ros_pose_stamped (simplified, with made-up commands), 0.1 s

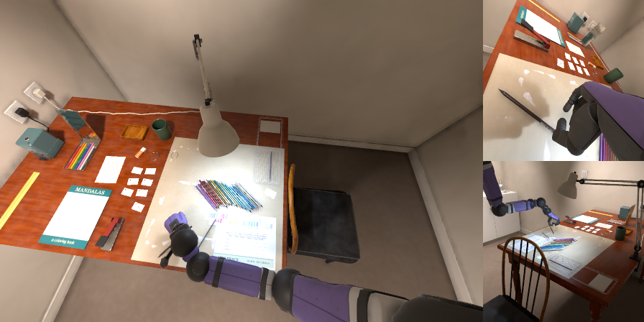R 474 -122 51, -3 3 -100, 82 -58 -4, 1, tips 18 33 104, 19 63 105, 7 36 86, -8 32 78, -18 32 70. Base. Camera 209 -63 842, 7 -46 -89, -99 -14 0
pose: {position: {x: 0.4740, y: -0.1218, z: 0.0513}, orientation: {x: -0.888, y: -0.459, z: 0.007, w: 0.021}}
gripper: {position: 0.0013}
thumb: {thumb_x: 0.0178, thumb_y: 0.0332, thumb_z: 0.1043}
index: {index_x: 0.0188, index_y: 0.0626, index_z: 0.1048}
middle: {middle_x: 0.0067, middle_y: 0.0364, middle_z: 0.0862}
ring: {ring_x: -0.0085, ring_y: 0.0316, ring_z: 0.0783}
little: {little_x: -0.0183, little_y: 0.0325, little_z: 0.0702}
base: {forward: 0.0000, left: 0.0000, turn_left: 0.000}

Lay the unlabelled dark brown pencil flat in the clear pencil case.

pose: {position: {x: 0.4885, y: -0.0867, z: 0.0423}, orientation: {x: -0.894, y: -0.448, z: -0.001, w: 0.005}}
thumb: {thumb_x: 0.0178, thumb_y: 0.0333, thumb_z: 0.1043}
index: {index_x: 0.0188, index_y: 0.0623, index_z: 0.1054}
middle: {middle_x: 0.0067, middle_y: 0.0360, middle_z: 0.0856}
ring: {ring_x: -0.0085, ring_y: 0.0315, ring_z: 0.0781}
little: {little_x: -0.0178, little_y: 0.0325, little_z: 0.0702}
base: {forward: 0.0000, left: -0.0001, turn_left: 0.000}
